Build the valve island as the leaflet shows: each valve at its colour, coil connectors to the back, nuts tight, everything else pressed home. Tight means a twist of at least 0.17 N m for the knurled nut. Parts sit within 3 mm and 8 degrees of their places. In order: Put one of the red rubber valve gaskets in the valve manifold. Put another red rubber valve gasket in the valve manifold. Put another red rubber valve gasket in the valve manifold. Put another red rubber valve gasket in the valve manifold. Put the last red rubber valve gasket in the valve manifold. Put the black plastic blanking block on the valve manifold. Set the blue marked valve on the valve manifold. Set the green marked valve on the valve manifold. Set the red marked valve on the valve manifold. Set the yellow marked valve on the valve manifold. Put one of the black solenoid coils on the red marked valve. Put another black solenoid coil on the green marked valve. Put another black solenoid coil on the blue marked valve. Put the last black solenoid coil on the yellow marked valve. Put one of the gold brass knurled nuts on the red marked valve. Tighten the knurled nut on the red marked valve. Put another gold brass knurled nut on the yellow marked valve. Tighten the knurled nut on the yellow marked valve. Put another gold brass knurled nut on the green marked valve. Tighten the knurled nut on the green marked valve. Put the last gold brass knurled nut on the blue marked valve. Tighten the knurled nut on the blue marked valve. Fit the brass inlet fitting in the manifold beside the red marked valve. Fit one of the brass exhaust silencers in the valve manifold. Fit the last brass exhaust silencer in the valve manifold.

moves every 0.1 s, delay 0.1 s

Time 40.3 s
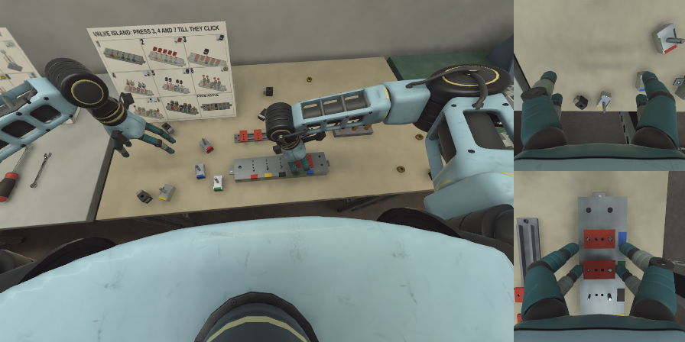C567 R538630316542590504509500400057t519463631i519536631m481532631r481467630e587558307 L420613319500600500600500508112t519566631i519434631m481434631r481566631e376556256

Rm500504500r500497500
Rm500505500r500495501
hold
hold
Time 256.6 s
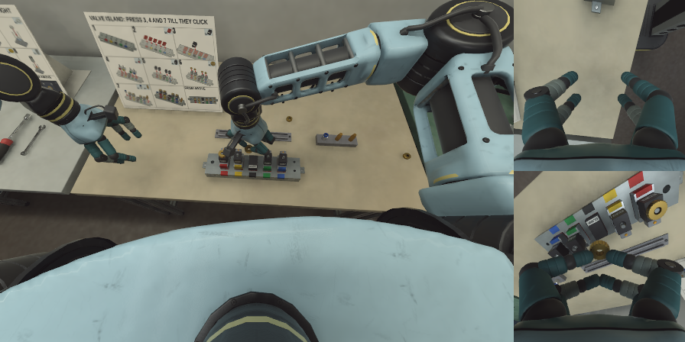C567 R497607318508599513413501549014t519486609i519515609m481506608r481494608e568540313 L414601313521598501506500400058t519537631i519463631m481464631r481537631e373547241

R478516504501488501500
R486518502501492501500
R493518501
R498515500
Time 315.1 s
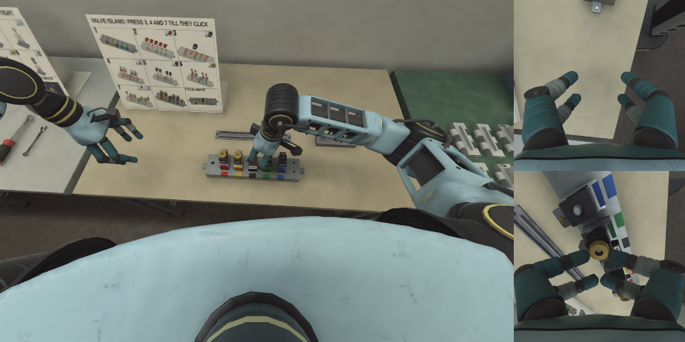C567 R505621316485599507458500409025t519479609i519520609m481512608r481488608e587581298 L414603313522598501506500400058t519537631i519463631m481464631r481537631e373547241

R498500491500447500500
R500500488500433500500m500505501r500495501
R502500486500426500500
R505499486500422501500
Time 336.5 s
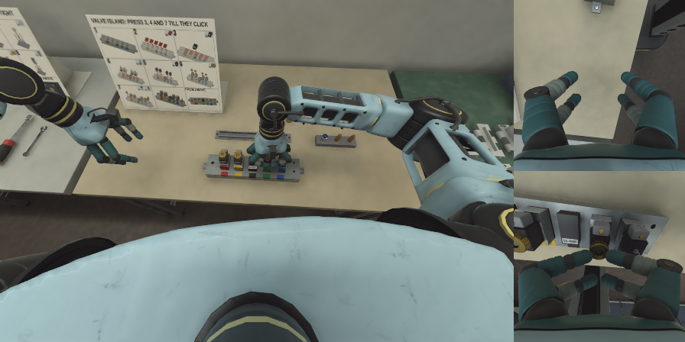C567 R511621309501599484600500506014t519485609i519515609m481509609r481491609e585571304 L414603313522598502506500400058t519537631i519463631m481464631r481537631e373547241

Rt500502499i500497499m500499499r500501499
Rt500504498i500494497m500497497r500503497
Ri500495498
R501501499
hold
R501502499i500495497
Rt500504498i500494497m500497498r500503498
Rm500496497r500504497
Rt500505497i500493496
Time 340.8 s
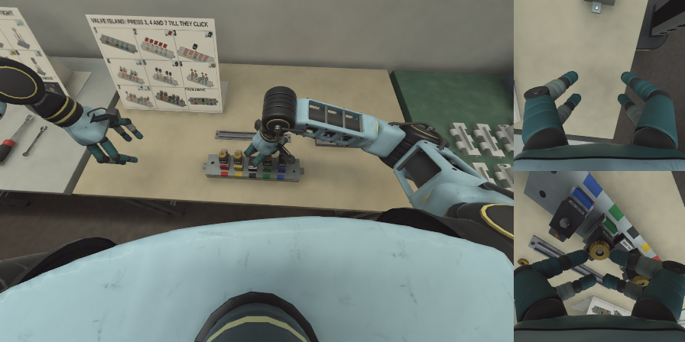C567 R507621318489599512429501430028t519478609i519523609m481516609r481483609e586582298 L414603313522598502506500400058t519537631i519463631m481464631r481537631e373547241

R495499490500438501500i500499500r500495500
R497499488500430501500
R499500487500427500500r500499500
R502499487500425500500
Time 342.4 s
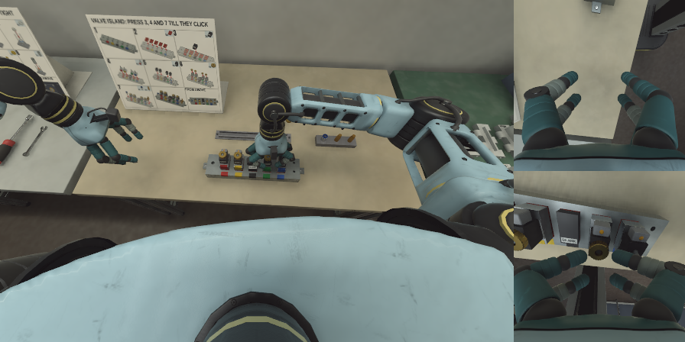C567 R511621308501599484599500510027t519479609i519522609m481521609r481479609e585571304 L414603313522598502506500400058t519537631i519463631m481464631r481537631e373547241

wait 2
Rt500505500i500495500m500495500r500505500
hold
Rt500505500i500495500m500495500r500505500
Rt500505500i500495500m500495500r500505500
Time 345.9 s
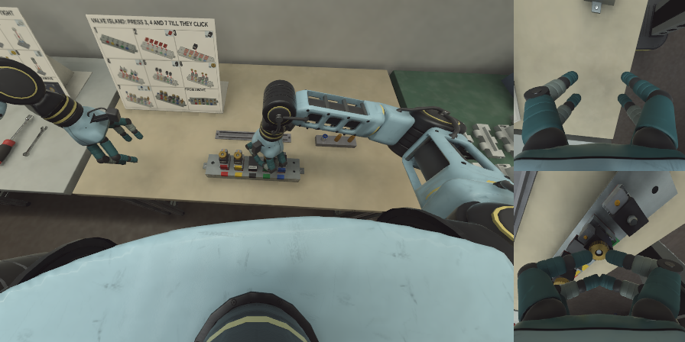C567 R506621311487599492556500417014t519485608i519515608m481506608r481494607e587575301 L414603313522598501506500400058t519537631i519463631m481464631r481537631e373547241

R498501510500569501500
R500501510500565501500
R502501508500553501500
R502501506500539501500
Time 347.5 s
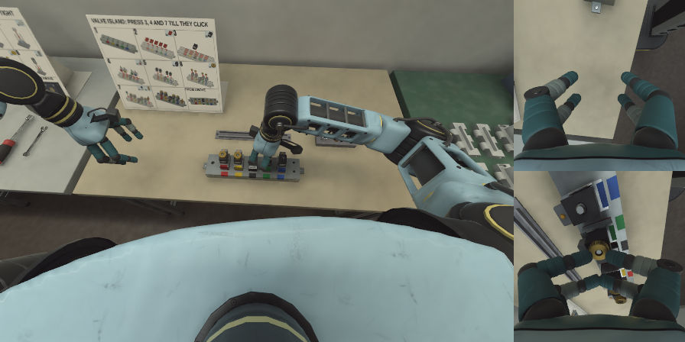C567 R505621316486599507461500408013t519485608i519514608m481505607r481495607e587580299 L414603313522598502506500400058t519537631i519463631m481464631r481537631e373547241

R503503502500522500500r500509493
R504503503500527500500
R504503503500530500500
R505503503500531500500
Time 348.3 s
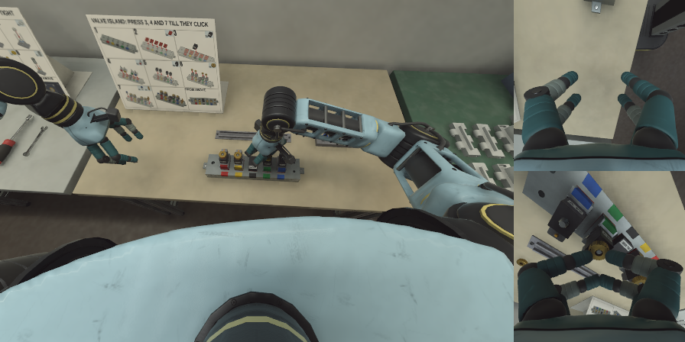C567 R507621318490599513421500438013t519485608i519514608m481505607r481495607e586583298 L414603313522598502506500400058t519537631i519463631m481464631r481537631e373547241

R502503500
R502503499500503500500
hold
hold
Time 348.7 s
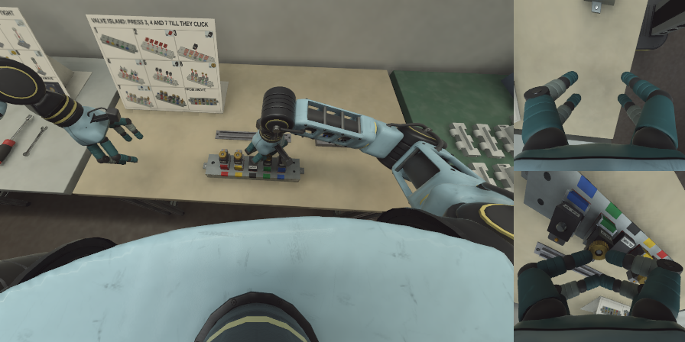C567 R507621318492599513416500445013t519485608i519514608m481505607r481495607e586584298 L414603313522598502506500400058t519537631i519463631m481464631r481537631e373547241

R501502499t500506496i500490494m500493494r500507494
R501501499t500502499i500497498m500497498r500502498
Rt500499500i500501500m500501500r500499500
Rt500497500i500504500m500503500r500497500
Rt500494500i500506500m500505500r500495500
Rt500492501i500508501m500512501r500488501
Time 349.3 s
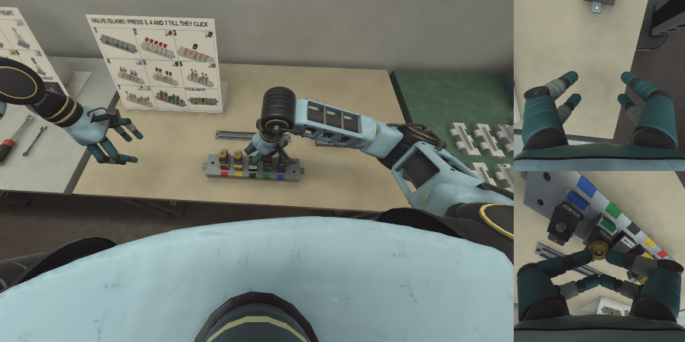C567 R507622318492599513416500446017t519483608i519516608m481508608r481492608e585584297 L414603313522598502506500400058t519537631i519463631m481464631r481537631e373547241

Rt500495501i500503501m500511501r500489501
Rt500500501m500509501r500491501
R501498500t500500501i500502500m500507500r500493500
R502491500500498500500i500502500r500495500
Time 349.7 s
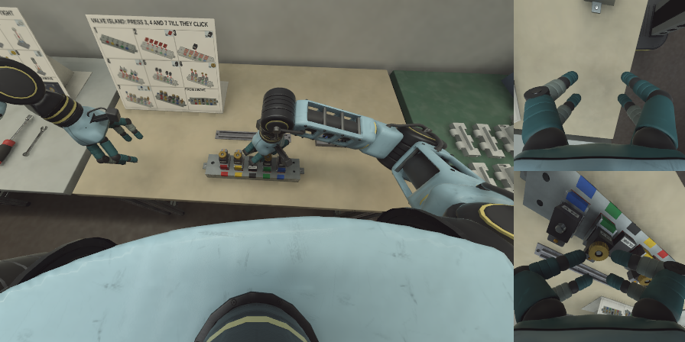C567 R507622318492599514416500446026t519478609i519521609m481519609r481481609e585584297 L414603313522598502506500400058t519537631i519463631m481464631r481537631e373547241

R504484503500493500500t500499500m500503500
R508483510500476500500
R514488518500458500500
R518495525500442500500
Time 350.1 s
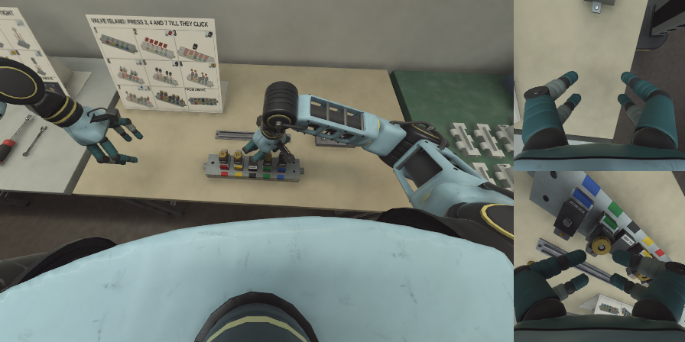C567 R508618319491599513420500440029t519478610i519523609m481522609r481478609e586582298 L414603313522598502506500400058t519537631i519463631m481464631r481537631e373547241

R521501529500434500500
R521504531500430501500
R521505531500429501500
R521506531501429501500
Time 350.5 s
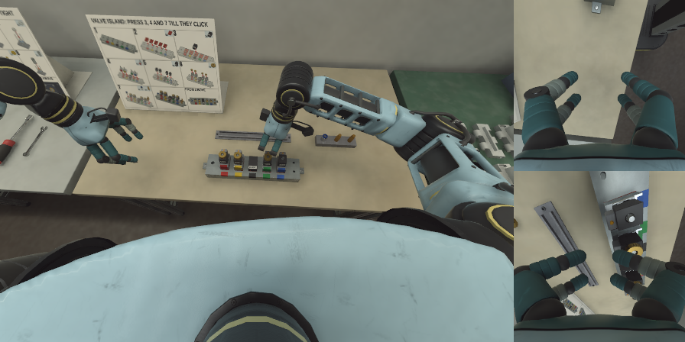C567 R514618329485599502483499401029t519477609i519523609m481522609r481477609e593575298 L414603313522598502506500400058t519537631i519463631m481464631r481537631e373547241

R521506531501429501500
R521506531501428500500
R521506531501428500500
R520506530501428500500
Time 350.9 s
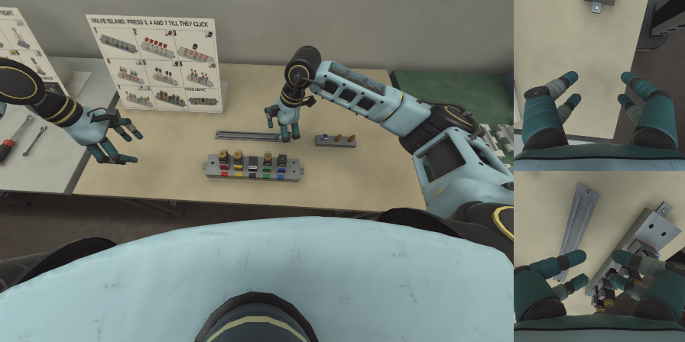C567 R521620338487599490557499418029t519477609i519523609m481522609r481477609e591571301 L414603313522598502506500400058t519537631i519463631m481464631r481537631e373547241

R520506530501428500500
R520506530501428500500
R520506530501428500500
R520507530501428500500
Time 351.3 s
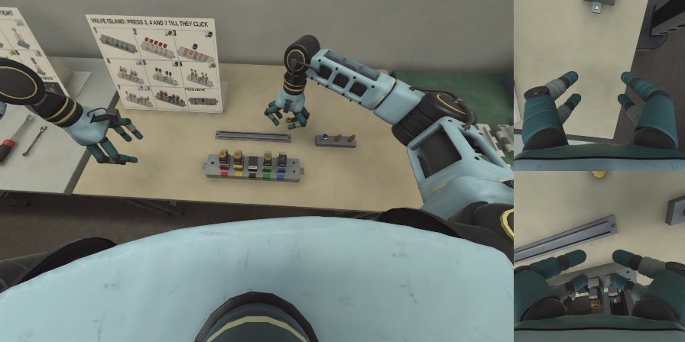C567 R526622347496599484596500472029t519477609i519523609m481522609r481477609e586569304 L414603313521598502506500400058t519537631i519463631m481464631r481537631e373547241

R520507529501428500500
R521507529501428500500
R521508529501429500500
R520512528501430500500
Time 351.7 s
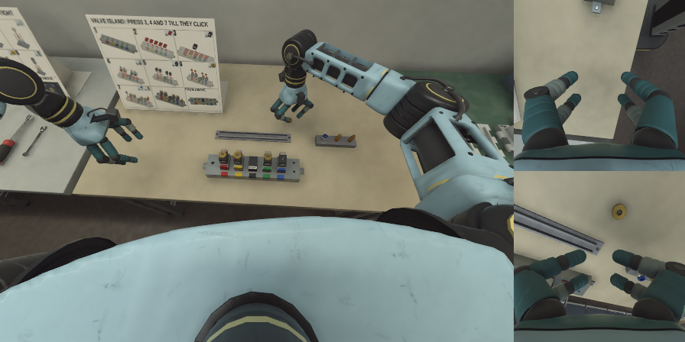C567 R533624356507599486588500547029t519477609i519523609m481522609r481477609e581566307 L414603312522598502506500400058t519537631i519463631m481464631r481537631e373547240

R519515527501433500500
R517521523501442500500
R513525518501454500500
R509525511501471500500
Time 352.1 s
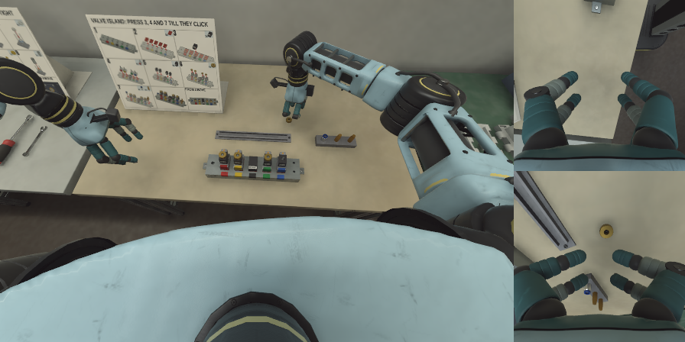C567 R539629365515599494535501594029t519477609i519523609m481522609r481477609e578564309 L414603312522598502506500400058t519537631i519463631m481464631r481537631e373547240

R505521505501484500500
hold
R501506500
hold
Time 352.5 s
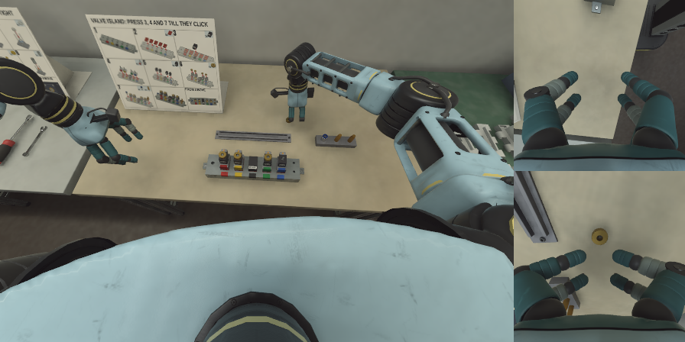C567 R541636368516599498510500600029t519477609i519523609m481522609r481477609e577566308 L414603312522598502506500400058t519537631i519463631m481464631r481537631e373547240

hold
hold
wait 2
R501504499
R501509499
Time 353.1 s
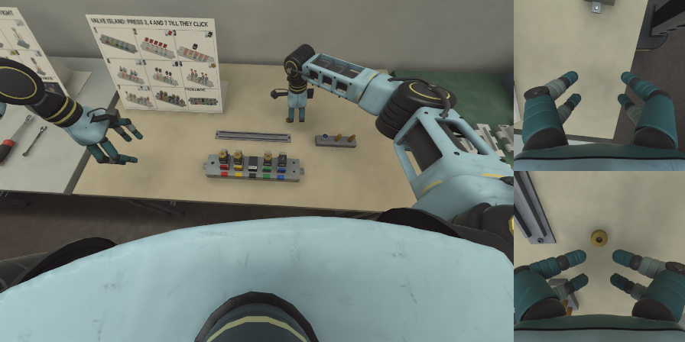C567 R541637368516599499509500600029t519477609i519523609m481522609r481477609e577567308 L414603312522598502506500400058t519537631i519463631m481464631r481537631e373547240

R500516499
R500519499
R500518499
R501513499
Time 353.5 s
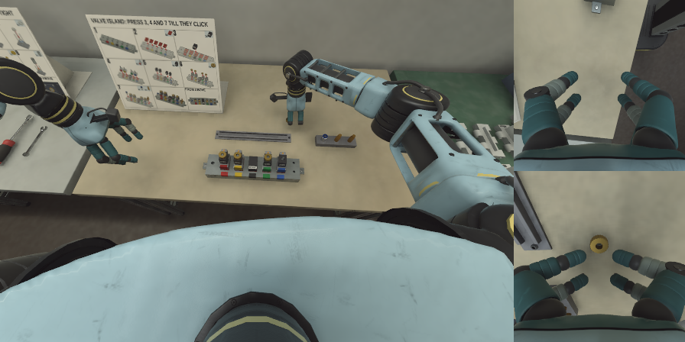C567 R541641368516599498510500600029t519477609i519523609m481522609r481477609e576568308 L414603312522598502506500400058t519537631i519463631m481464631r481537631e373547240

hold
hold
R501501499500500500500
hold
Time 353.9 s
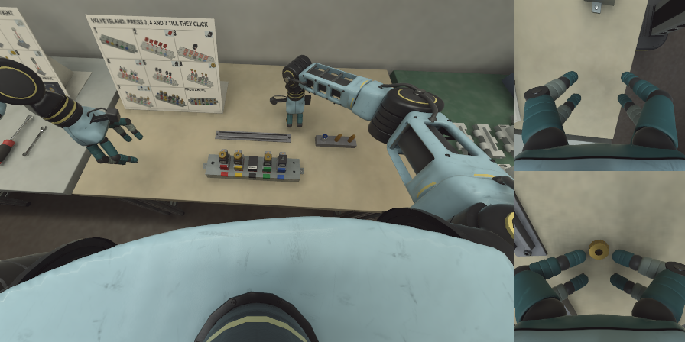C567 R541644368516599499509500600029t519477609i519523609m481522609r481477609e575569308 L414603312522598502506500400058t519537631i519463631m481464631r481537631e373547240

hold
hold
Rt500505499i500495500m500495500r500505500
hold
Rt500505500i500495500m500495500
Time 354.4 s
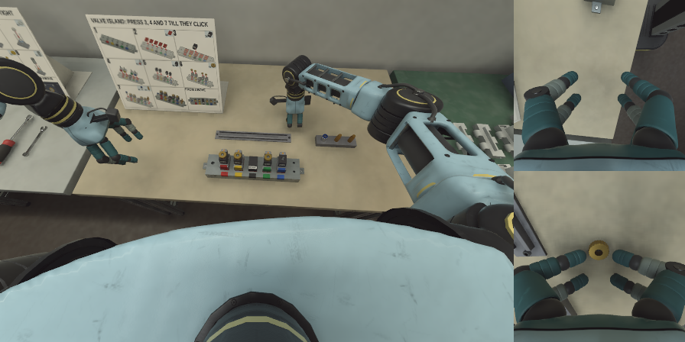C567 R541644368516599498509500600028t519478609i519522609m481522609r481478609e574570308 L414603312522598502506500400058t519537631i519463631m481464631r481537631e373547240

Rt500505500i500495500m500495500r500505500
Rt500505500i500495500m500495500r500505500
Rt500505500i500495500m500495500r500505500
Rt500499500i500501500m500495500r500505500
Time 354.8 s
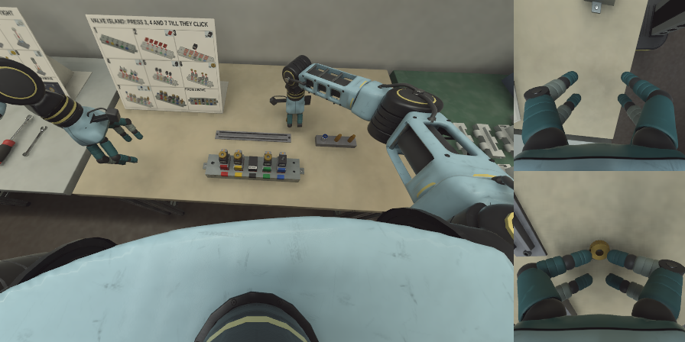C567 R541644368516599498509500600015t519485609i519516609m481515609r481484609e574570308 L414603312522598502506500400058t519537631i519463631m481464631r481537631e373547241

Ri500501500m500495500r500505500
Rm500495500r500505500
Rm500495500r500505500
Rm500495500r500505500
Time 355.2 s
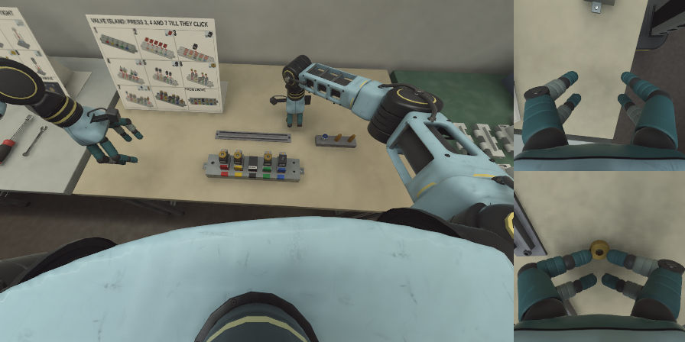C567 R541644369516599498510500600016t519484609i519516609m481510609r481490609e574569308 L414603313522598502506500400058t519537631i519463631m481464631r481537631e373547241

Rm500496500r500505500
Rt500501499i500498499m500499499r500501499
Rt500503498i500495497m500497497r500502497
Rt500502499i500496498m500498497r500501497
Rt500502500r500502498
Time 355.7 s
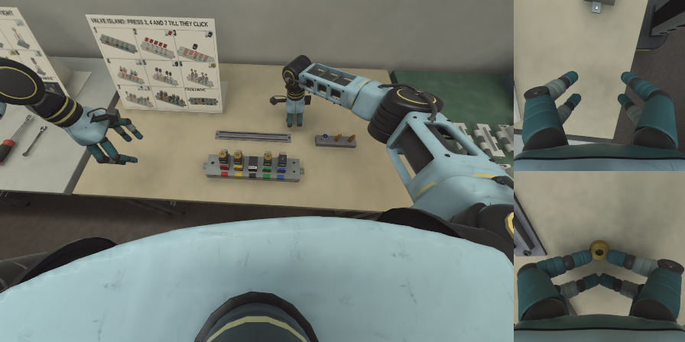C567 R541644369516599498510500600014t519485608i519515608m481506609r481493608e574570308 L414603313522598502506500400058t519537631i519463631m481464631r481537631e373547241

Ri500496498m500498498
Rt500502499
Rr500503499
Rm500497499
Rm500497498
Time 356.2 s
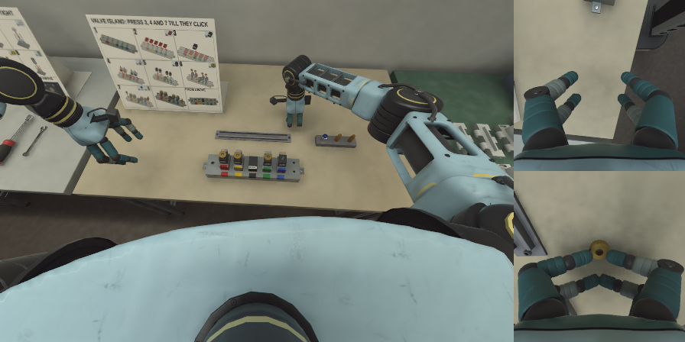C567 R541644369516599498510500600014t519485609i519515609m481506608r481493608e574570308 L414603313522598502506500400058t519537631i519463631m481464631r481537631e373547241

Rt500503499i500495498r500503498
hold
hold
Rt500503498i500494497m500496497r500504497
Rt500504498i500493496m500495497
Rt500504497m500495496r500505496
Ri500492495
Rt500505497m500495496
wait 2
R501498499
R501495498
R500491498
R500487496500498500500
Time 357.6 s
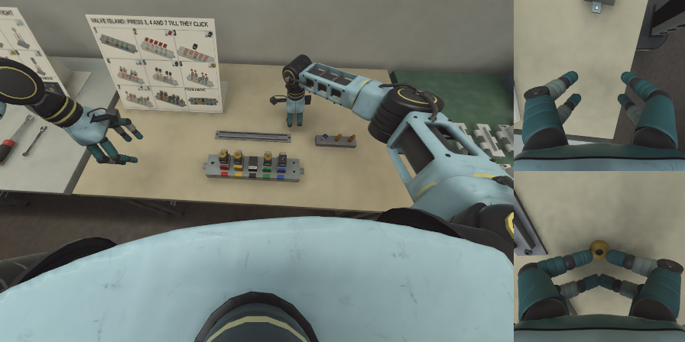C567 R541643368516599498510500600014t519485608i519515609m481505608r481494608e575569308 L414603312522598501506500400058t519537631i519463631m481464631r481537631e373547240

R499483493500496500500
R498481489500493500500
R496480483500489500500
R495480478500486500500
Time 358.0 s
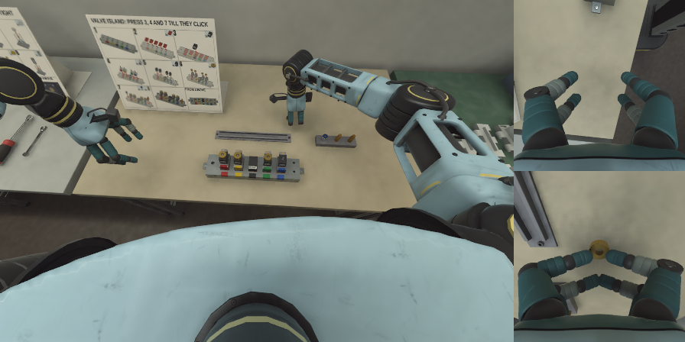C567 R540638366516599500503500600014t519485608i519515609m481505608r481494607e579567308 L414603312522598501506500400058t519537631i519463631m481464631r481537631e373547240

R493481474500483500500
R492481471499481500500
R491482468499479500500
R491483467499478500500
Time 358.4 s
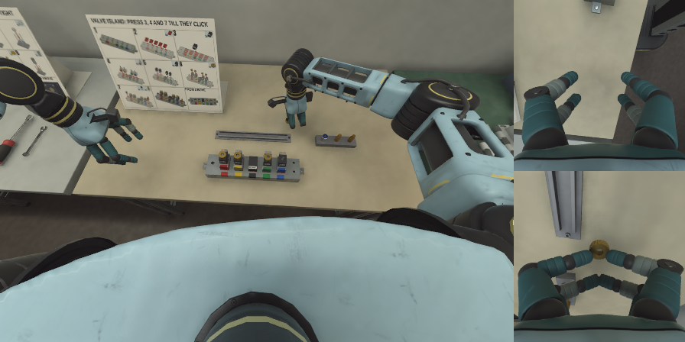C567 R538632359516599503486499599014t519485608i519515609m481505608r481494607e584565306 L414603312522598501506500400058t519537631i519463631m481464631r481537631e373547241

R491484466499477500500
R491484465499477500500
R491484465499477500500
R491484465499477500500
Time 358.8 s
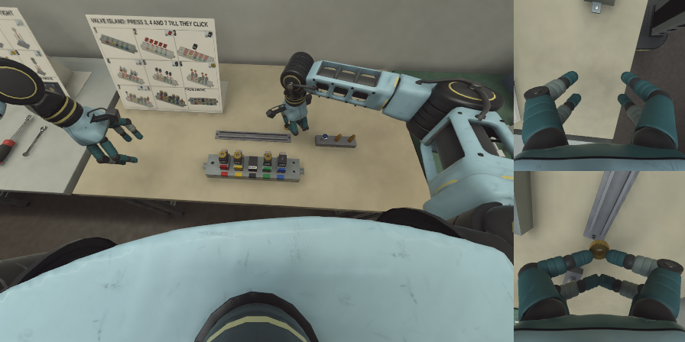C567 R534627349515599507463499593014t519485608i519515609m481505608r481494607e590563304 L414603313522598501506500400058t519537631i519463631m481464631r481537631e373547241

R490484466499477500500
R490485466499477500500
R490485466499477500500
R491485466499477500500
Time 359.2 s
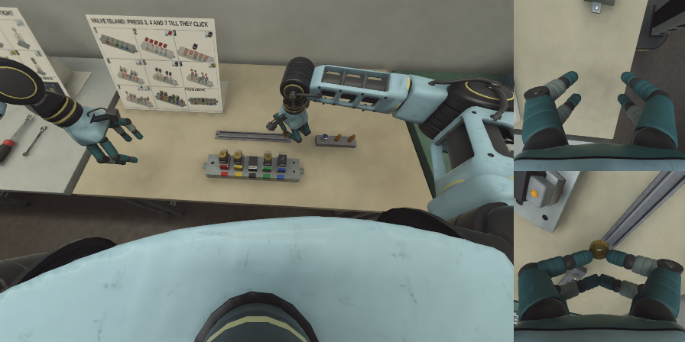C567 R531622338513599510441499581014t519485608i519515609m481505608r481494607e594561303 L414603313522598501506500400058t519537631i519463631m481464631r481537631e373547241

R491484466499477500500
R491484466499477500500
R491485467499478500500
R491487469500479500500
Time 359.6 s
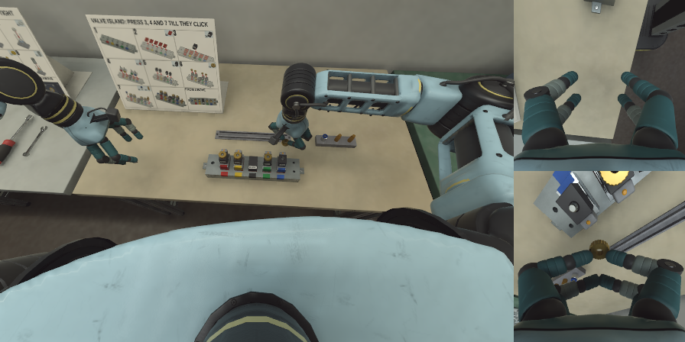C567 R528618328510599513423500563014t519485608i519515609m481505608r481494607e596559302 L414603313522598501506500400058t519537631i519463631m481464631r481537631e373547241

R492490473500481500500
R494494476500484500500
R496500482499488500500
R498506488499492500500
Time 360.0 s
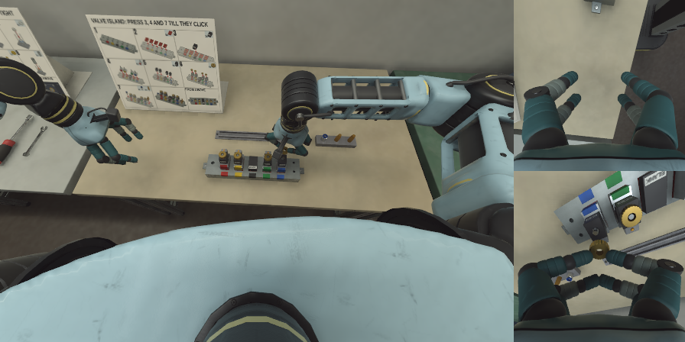C567 R525615320507599515411500546014t519485608i519515609m481505608r481494607e597558302 L414603313522598501506500400058t519537631i519463631m481464631r481537631e373547241

R499508493
R500508496
hold
hold
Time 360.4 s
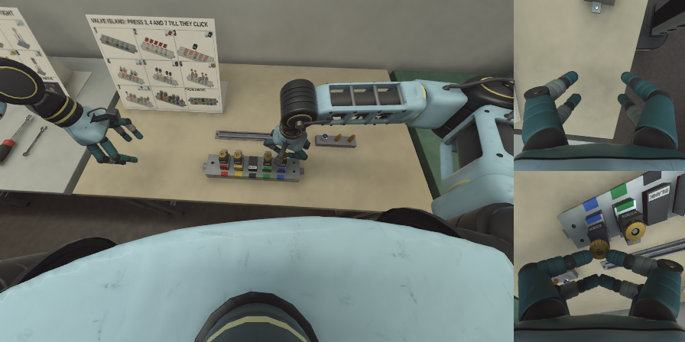C567 R524617318507599514409500542014t519485608i519515609m481505608r481494607e597559302 L414603313522598501506500400058t519537631i519463631m481464631r481537631e373547241

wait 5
R501501499
R501502499
R501504499
R501505499
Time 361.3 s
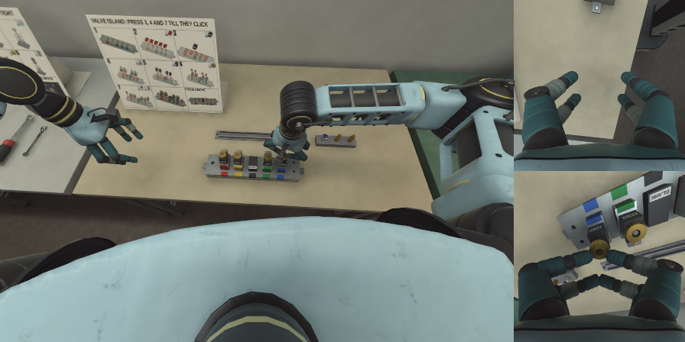C567 R524618318507599514409500542014t519485608i519515609m481505608r481494607e597559301 L414603313522598502506500400058t519537631i519463631m481464631r481537631e373547241

R501506499
R501506499
R501506499
R501505499
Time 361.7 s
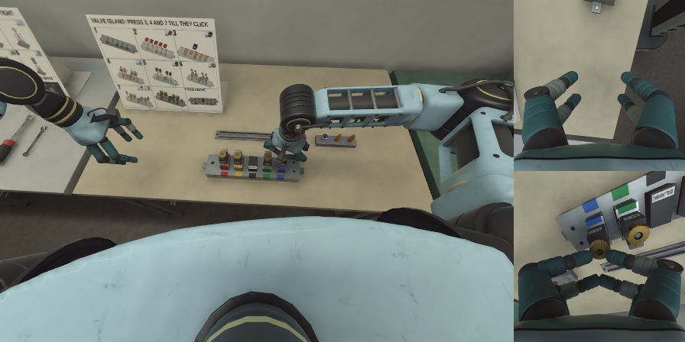C567 R524619318507599514409500542014t519485608i519515609m481505608r481494607e597560301 L414603313522598502506500400058t519537631i519463631m481464631r481537631e373547241

hold
hold
hold
R502503499500506500500
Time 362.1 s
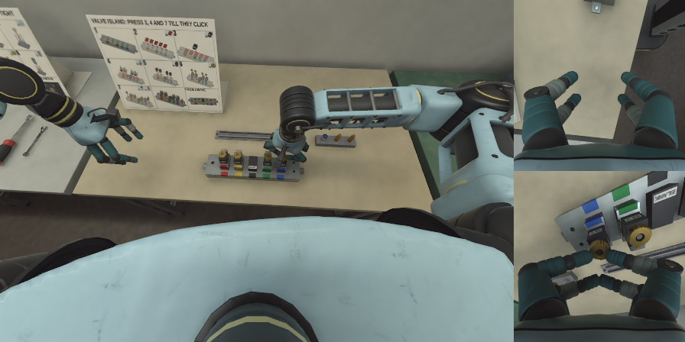C567 R524620318507599514409500542014t519485608i519515609m481505608r481494607e597560301 L414603313522598502506500400058t519537631i519463631m481464631r481537631e373547241

R503503499500513500500t500504498i500494496m500496497r500504497
R505502498501526500500m500496498r500504498
R506502496501537500500t500503499i500494497
R507502495501546499500
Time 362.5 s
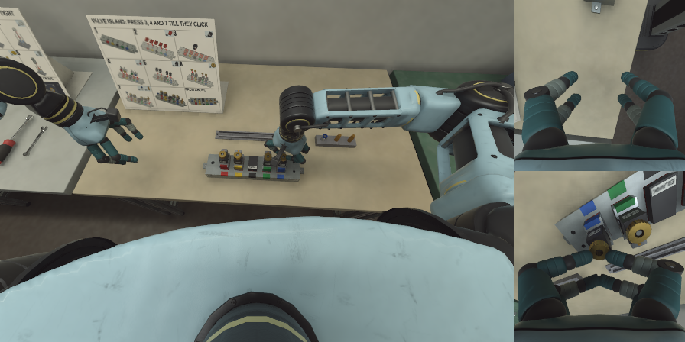C567 R525620318509599513420500560014t519485608i519515608m481505608r481494608e596561302 L414603313522598502506500400058t519537631i519463631m481464631r481537631e373547241

R507502493500552500500
R506502492500554500500i500495498
R505502491500555500500r500503498
R504502491500555499500
